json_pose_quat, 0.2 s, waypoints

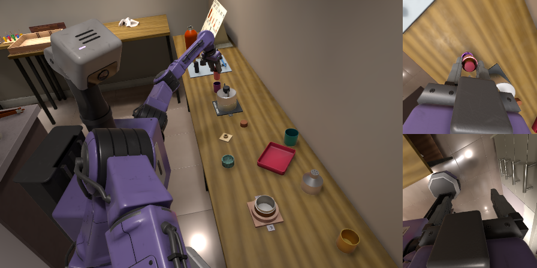R 328 -491 290, 0 0 -100, 0 -100 0, 94. L 279 880 143, 20 27 -94, 81 -58 0, 36. Base. Camera 337 -438 800, -11 76 -65, 99 6 -9
{"right": {"position": [0.328, -0.491, 0.290], "rotation": [0.000, 1.000, 0.000, 0.000], "gripper": 0.094}, "left": {"position": [0.279, 0.880, 0.143], "rotation": [0.078, -0.876, -0.450, -0.153], "gripper": 0.036}, "base": [0.000, 0.000, 0.000]}

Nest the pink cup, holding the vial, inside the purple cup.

{"right": {"position": [0.328, -0.492, 0.290]}, "left": {"position": [0.277, 0.883, 0.128], "rotation": [0.080, -0.876, -0.450, -0.154], "gripper": 0.030}}
